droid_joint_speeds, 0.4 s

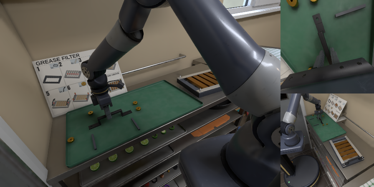R joints -50 51 72 0 57 123, 401 404 38, 0 0 -100, -96 -29 0, 23. Torso joints 532. Base. Camera -83 298 417, 85 -9 -52, -17 -98 -10

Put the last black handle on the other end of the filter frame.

[0.00, 0.00, 0.00, 0.00, 0.01, 0.00, 0.99, 0.000, 0.000, 0.000, 0.000]
